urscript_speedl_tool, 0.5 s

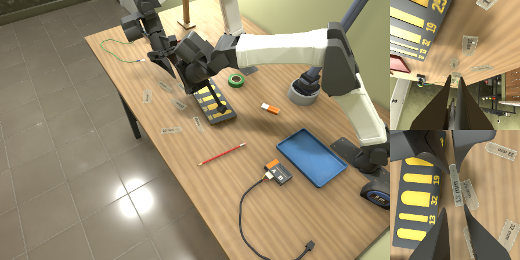R -70 539 646, 30 87 -38, -78 0 -62, 25. L -31 566 587, -43 72 55, -79 0 -62, 12. Camera 651, -2 80 60, 100 2 0

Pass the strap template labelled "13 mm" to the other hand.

speedl(in_tool([-0.006, -0.002, 0.023, -0.01, 0.02, 0.03]), a=5) # right
rq_move(170) # right
speedl(in_tool([0.001, -0.004, -0.002, 0.01, 0.00, 0.00]), a=5) # left
rq_move(218) # left
